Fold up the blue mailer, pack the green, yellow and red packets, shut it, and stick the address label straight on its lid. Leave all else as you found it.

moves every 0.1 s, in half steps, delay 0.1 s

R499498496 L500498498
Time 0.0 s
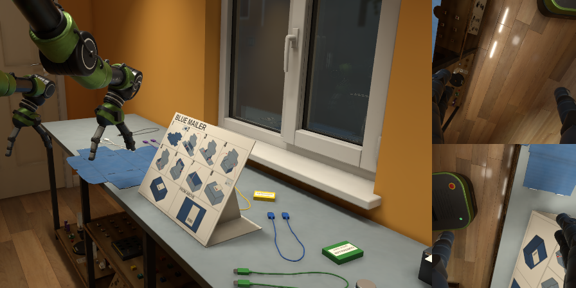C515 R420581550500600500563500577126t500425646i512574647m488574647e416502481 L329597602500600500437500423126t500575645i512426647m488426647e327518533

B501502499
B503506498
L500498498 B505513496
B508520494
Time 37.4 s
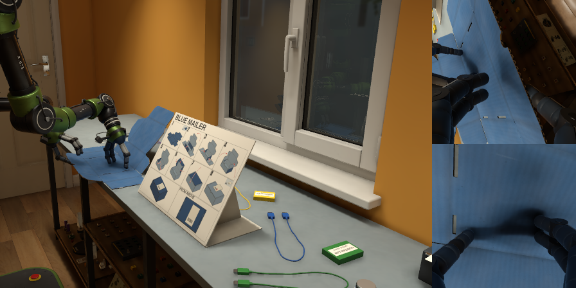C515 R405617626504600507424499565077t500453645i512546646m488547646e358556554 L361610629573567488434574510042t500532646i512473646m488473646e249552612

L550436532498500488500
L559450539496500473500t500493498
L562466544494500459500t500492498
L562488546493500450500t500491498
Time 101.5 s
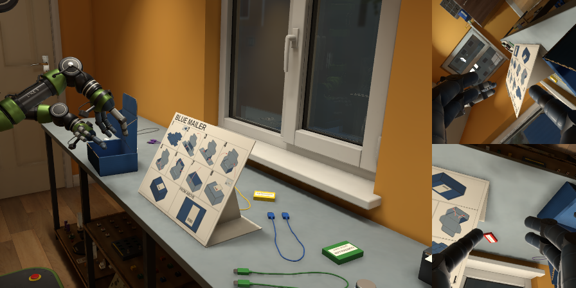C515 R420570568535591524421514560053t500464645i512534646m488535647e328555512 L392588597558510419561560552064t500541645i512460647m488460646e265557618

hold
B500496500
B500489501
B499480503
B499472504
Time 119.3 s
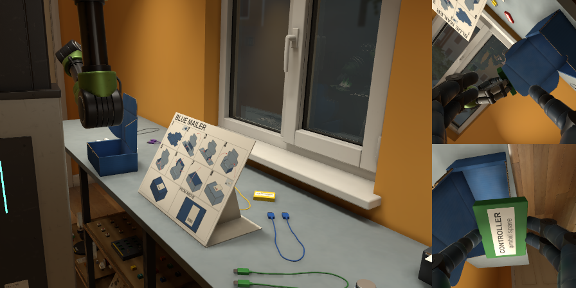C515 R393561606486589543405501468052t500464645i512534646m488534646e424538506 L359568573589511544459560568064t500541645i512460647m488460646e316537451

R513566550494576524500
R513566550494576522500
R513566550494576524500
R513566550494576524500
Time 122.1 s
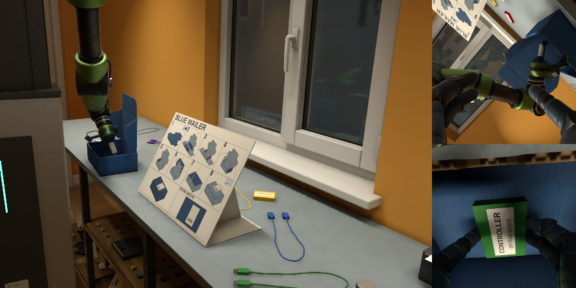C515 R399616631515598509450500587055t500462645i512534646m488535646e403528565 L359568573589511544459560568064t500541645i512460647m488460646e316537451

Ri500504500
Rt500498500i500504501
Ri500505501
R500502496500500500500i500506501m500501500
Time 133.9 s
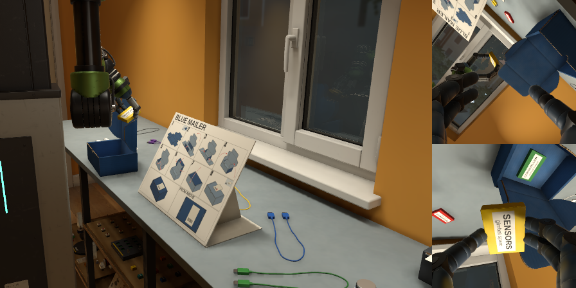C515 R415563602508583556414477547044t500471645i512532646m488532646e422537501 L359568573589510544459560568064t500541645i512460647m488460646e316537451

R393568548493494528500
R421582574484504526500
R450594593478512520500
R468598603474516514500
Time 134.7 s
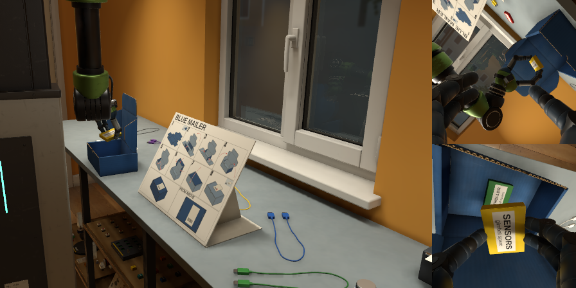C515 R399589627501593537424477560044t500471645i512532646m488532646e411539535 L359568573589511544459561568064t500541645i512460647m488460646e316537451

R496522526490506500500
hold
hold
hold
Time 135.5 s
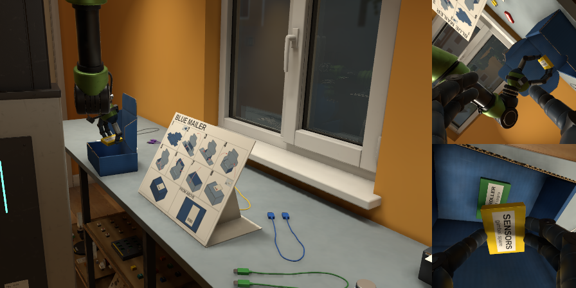C515 R399595630503596529425482564044t500471645i512532646m488532646e409537543 L359568573589511544459560568064t500541645i512460647m488460646e316537451

R498604504462512489500
R498598502466514489500
R500574498t500512498i500489498m500489498
R500542496488506496500t500505499i500495499m500495499
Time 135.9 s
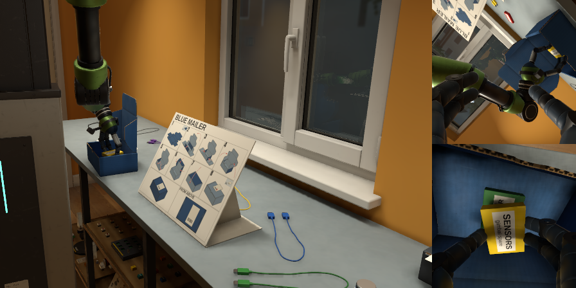C515 R399610631510599512429499570044t500470645i512532646m488532646e405532557 L358568573589511544459561568064t500541645i512460647m488460646e316537451

R502520494496502500500t500499500i500501500m500501500
Rt500499500i500502500m500502500
Rt500498500i500503500m500503500
R500500498t500497500i500504500m500504500
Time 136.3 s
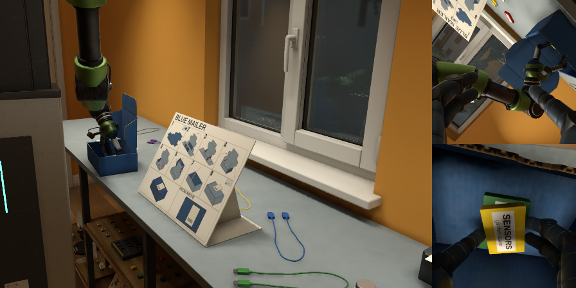C515 R399613630510599510429500571049t500468645i512535646m488534646e405531559 L359568573589511544459560568064t500541645i512460647m488460646e316537451

hold
Rt500496500i500502500m500502500
Ri500500501
Rt500497500
hold
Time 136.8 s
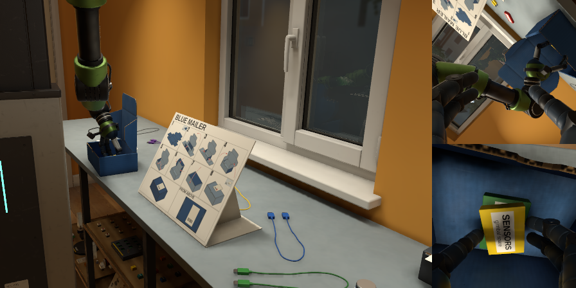C515 R399613631510599510429500571056t500464645i512537647m488536646e404531559 L359568573589511544459560568064t500541645i512460647m488460646e316537451

hold
R500458498512492504500
R500414494524484506500
R498376482530468505500
R497358468530452499500
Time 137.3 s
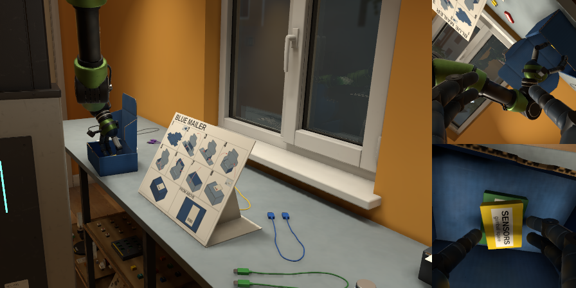C515 R399606631507598517426494567056t500463645i512536647m488536646e407535549 L359568573589511544459561568064t500541645i512460647m488460646e316537451

R493362452522438490500
R489376444514430482500
R487392438504430478500
R487406438498432478500
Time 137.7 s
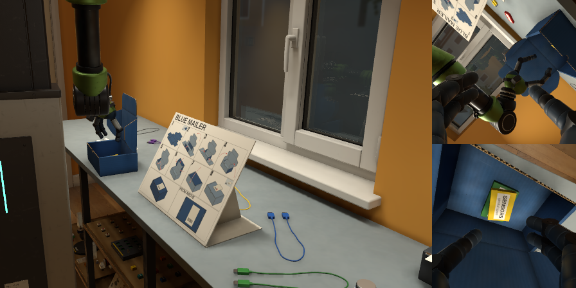C515 R397584623504595530407492536056t500463645i512536647m488536646e411539533 L359568573589510544459560568064t500541645i512460647m488460646e316537451

R487412436498430480500
R487416436502426484500
R487416434508422486500
R489416434514418488500
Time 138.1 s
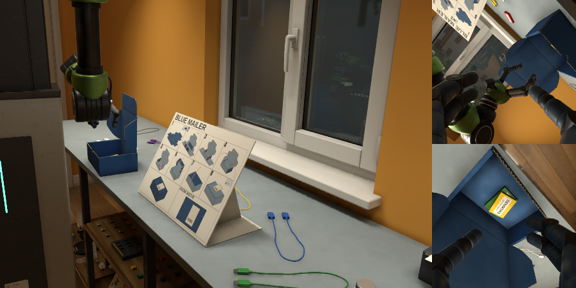C515 R395572615502595530400501503056t500463645i512536647m488536646e415540522 L358568573589510544459561568064t500541645i512460647m488460646e316537451

R489418432516416490500
R489418434516414492500
R489418434516414492500
R489418438518416492500
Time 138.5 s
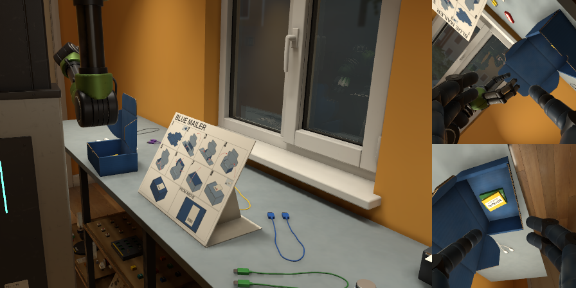C515 R393560605492593536409507460056t500463645i512536647m488536646e424538506 L359568573589510544459560568064t500541645i512460647m488460646e316537451

R491436450514436494500
R495460470510460496500
hold
hold
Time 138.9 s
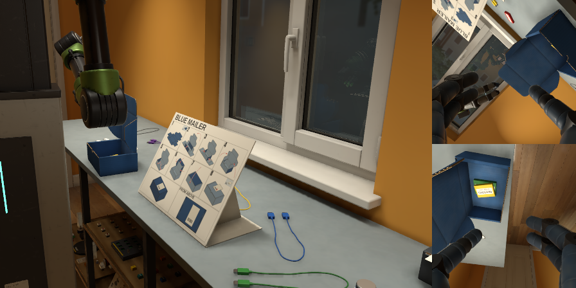C515 R392550598483591538427514433056t500463645i512536647m488536646e430536497 L359568573589510544459560568064t500541645i512460647m488460646e316537451

hold
hold
hold
hold
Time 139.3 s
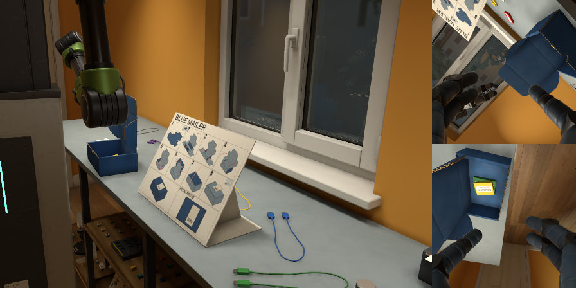C515 R392550598482591538428515432056t500463645i512536647m488536646e430536497 L359568573589511544459560568064t500541645i512460647m488460646e316537451

hold
R502500498
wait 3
B500500499
B502503495
R500500498 B504506488
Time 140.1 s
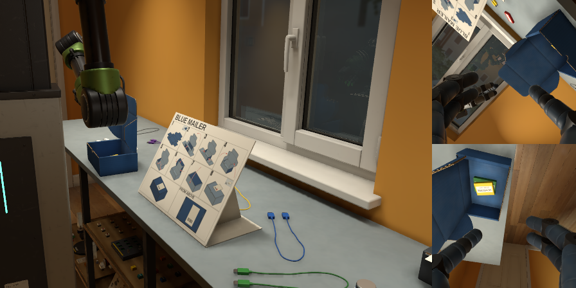C515 R392550598482591538428514432056t500463645i512536647m488536646e430536496 L359568573589511544459560569064t500541645i512460647m488460646e315537452

B507510480
B510513473
B513517466
B515521459
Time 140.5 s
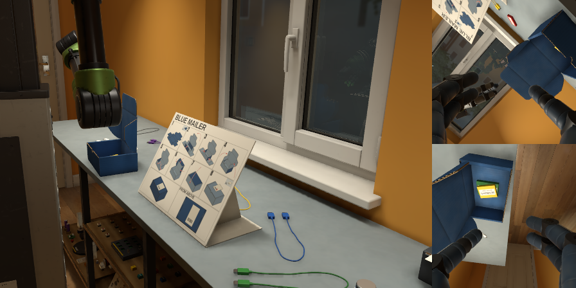C515 R395550597485591540423514438056t500463645i512536647m488536646e425536494 L360568575592511537464560571064t500541645i512460647m488460646e307537457

B518524452
B520527446
B523529440
B525532435
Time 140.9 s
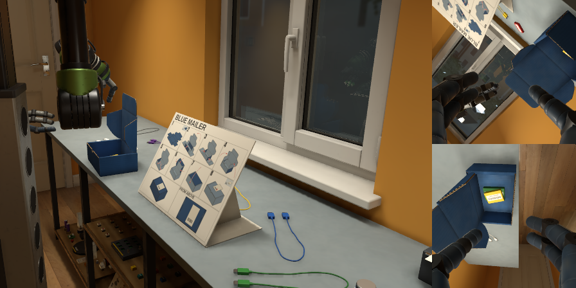C515 R399550596491591541415514450056t500463645i512536647m488536646e414536489 L361568579597511523476560576064t500541645i512460647m488460646e292537471

B527534430
B528536425
B530537421
B532539418
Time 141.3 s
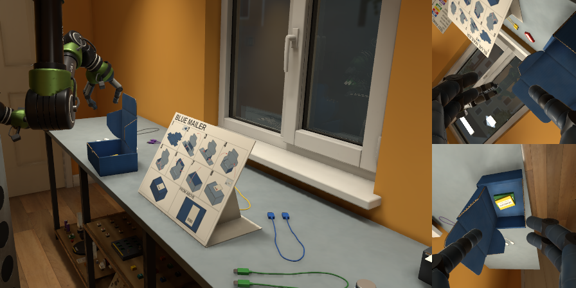C515 R405550593500591542406514469056t500463645i512536647m488536646e397536485 L365568585599510502492560579064t500541645i512460647m488460646e274537493

B533540416
B534541413
B534542412
B535543411
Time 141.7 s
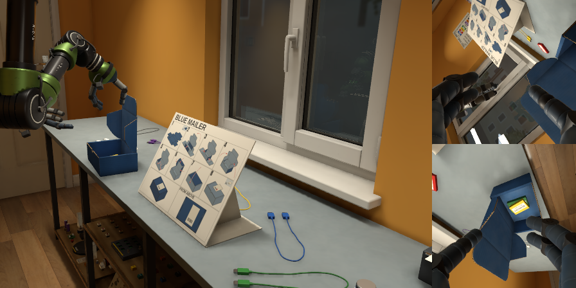C515 R411550589510591541401514493056t500463645i512536647m488536646e377536486 L370568590597510477512560579064t500541645i512460647m488460646e260537524

B535543411
B535542411
B534541412
B533541414
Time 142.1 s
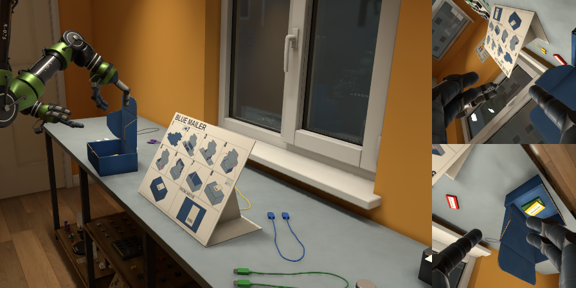C515 R416550582521591537403515518056t500463645i512536647m488536646e357536492 L377568595588510454531560573064t500541645i512460647m488460646e254537558

B532540416
B531538419
B530537423
B528535428
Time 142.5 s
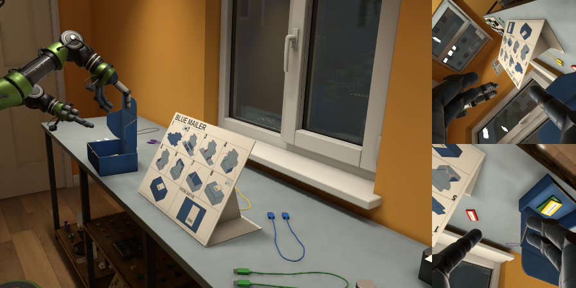C515 R420550575529591531411514543056t500463645i512536647m488536646e341536501 L385568597573510433549560563064t500541645i512460647m488460646e255537589

B526533432
B524530437
B521528443
B519525449
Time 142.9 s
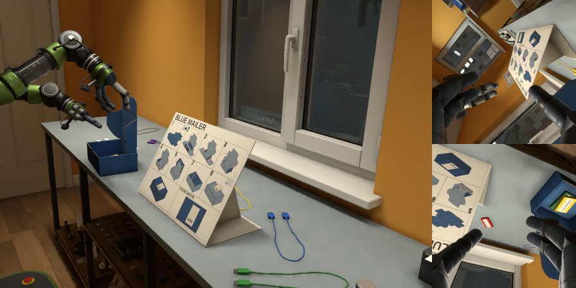C515 R421550569534591525420515558056t500463645i512536647m488536646e330536511 L390568597560510421559561553064t500541645i512460647m488460646e262537613

B517522455
B514519461
B511515469
B508512476
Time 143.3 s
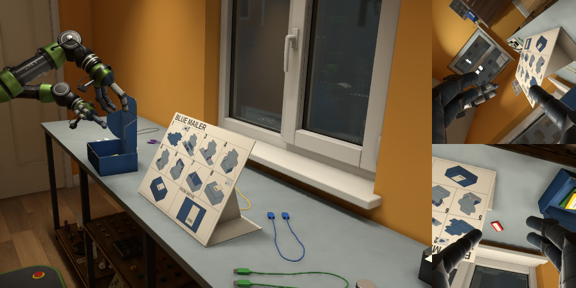C515 R422550566536591521425515565056t500463645i512536647m488536646e324536518 L394568597552510415564561547064t500541645i512460647m488460646e268537628

B506508484
B503505491
hold
hold
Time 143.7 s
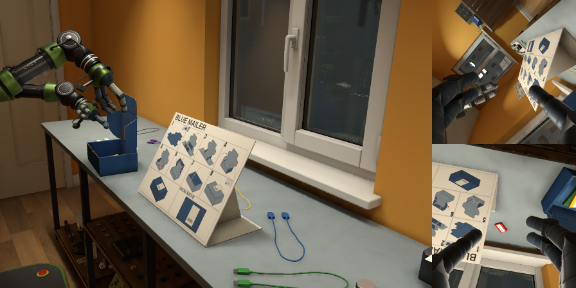C515 R421550565537591520428515567056t500463645i512536647m488536646e323536520 L394568597549510414566561545064t500541645i512460647m488460646e270537631

hold
R525516527500496502500t500491501i500508500m500508501 L476498539501494516500t500501500i500499500m500499500
R552532558498492504500i500509500m500509501 L455498578501486532500
R574546585498490506500t500492500m500508500 L435498613502480546500
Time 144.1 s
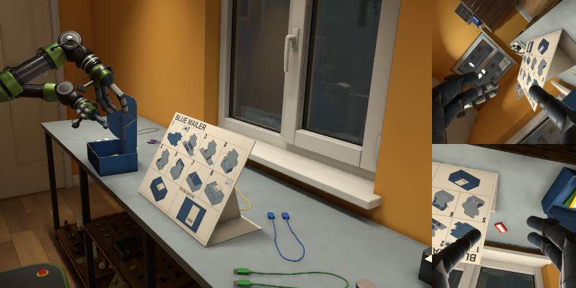C515 R424552568536591521426514566067t500457646i512541647m488542647e326537522 L392568601551514415561564547065t500542645i512459647m488459646e268537630

R582552596496488508500 L428498627502478552500
R584552598496488508500 L426498631502478554500
R584554596496488508500 L426496631502478554500
R584552596498488506500 L426496629502478554500
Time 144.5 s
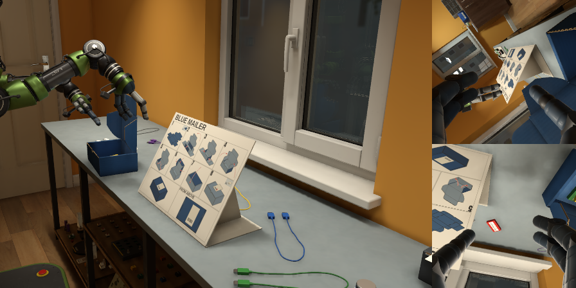C515 R437561583531593520422512561074t500454645i512545647m488545647e341540533 L381568621555529421535577553066t500542645i512459647m488459646e265535621

R584552596498488506500 L428496631502478554500
R584552598498488506500 L432496633502478554500
R586552596498488508500 L434496635502478556500
R586552596498486508500 L440496637502478556500
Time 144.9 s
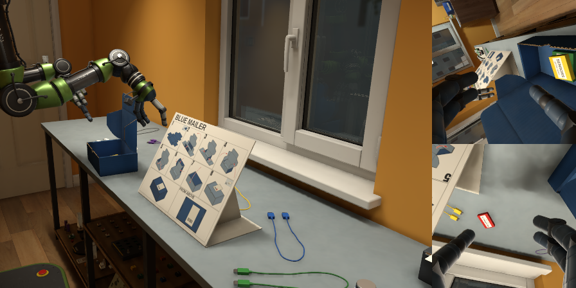C515 R450569598526594520418510556074t500454645i512545647m488546647e356539544 L371568641553545428506583556066t500542645i512459647m488459646e273536617

R590548594496482510500 L442496640502480556500
R596540588493476514500 L446496640502480554500
R605530575493472518500 L448496634502480552500
R616516543493472518500 L464496598502486538500
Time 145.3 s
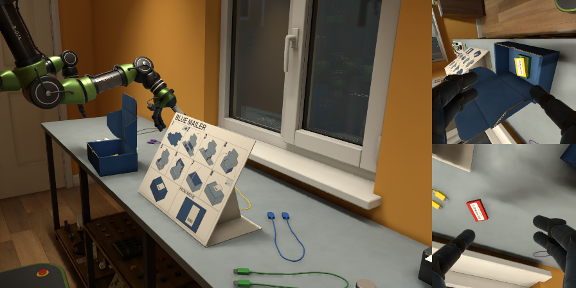C515 R467577614515597519410505544074t500454645i512545647m488546647e372533557 L361568665545561435472579555066t500542645i512459647m488459646e286539625

R626504508493474514500 L477496557501492524500
R629496476496482510500
R622492455498488506500
R590492458
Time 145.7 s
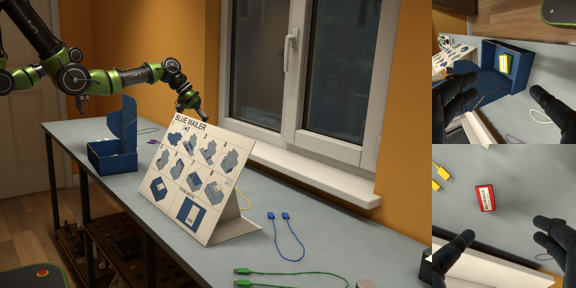C515 R486577612507598518406500535075t500454645i512545647m488546647e390524563 L359568670542564436465577554066t500542645i512459647m488459646e290540630

hold
hold
hold
hold
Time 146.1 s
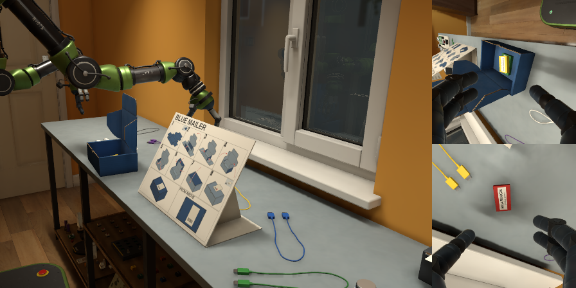C515 R491577610506598518406500534075t500454645i512545647m488546647e395521563 L359568670542564436465577554066t500542645i512459647m488459646e290540630

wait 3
R500498498 L500498500
L500498500
hold
hold
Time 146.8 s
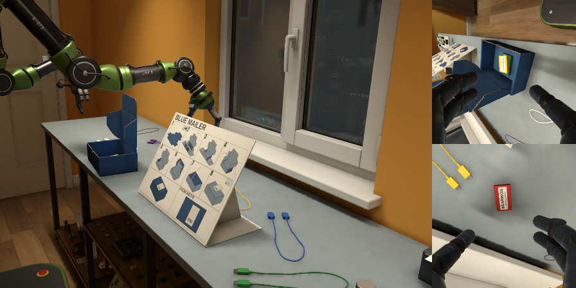C515 R491577609507598518406500534075t500454645i512545647m488546647e395521563 L359568670542564436465577554066t500542645i512459647m488459646e290540630

hold
R498506498e502508500 L498508498e500510502
R498522498e502522500 L498524498e500526502
R498544498e502540500 L498544498e500542500
R498560498e504550502 L498562500e500552500
